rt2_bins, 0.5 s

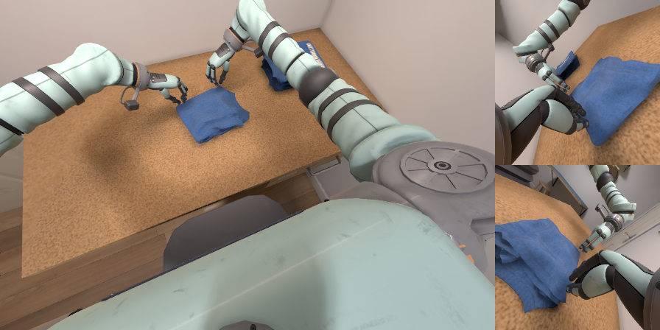R 598 -134 856, -2 14 -99, -15 98 14, 5, tips 13 30 105, 18 48 106, 3 48 105. L 565 6 854, 3 -16 -99, -14 98 -16, 4, tips 13 -31 105, 18 -48 105, 4 -48 105. Base. Camera 139 -25 1302, 29 -19 -94, -38 -92 7

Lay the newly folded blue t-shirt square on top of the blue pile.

0 126 127 128 128 128 128 217 128 125 128 128 131 128 128 132 128 99 116 136 135 129 127 212 128 132 127 128 124 128 128 124 128 128 128 128
